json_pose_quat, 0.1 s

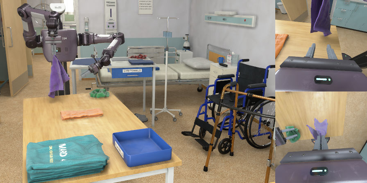R 515 -87 1212, 0 0 -100, -4 -100 0, 3. L 496 112 1031, 0 -87 -50, -100 0 0, 39. Base. Camera 2743 -273 1530, -90 33 -27, 35 94 0
{"right": {"position": [0.515, -0.087, 1.212], "rotation": [0.000, 1.000, -0.022, 0.000], "gripper": 0.003}, "left": {"position": [0.496, 0.112, 1.031], "rotation": [0.354, 0.612, -0.611, 0.356], "gripper": 0.039}, "base": [0.000, 0.000, 0.000]}

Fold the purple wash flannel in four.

{"right": {"position": [0.519, -0.087, 1.212], "rotation": [0.001, 0.998, 0.061, -0.001], "gripper": 0.000}, "left": {"position": [0.496, 0.107, 1.035], "rotation": [0.363, 0.608, -0.606, 0.362]}}
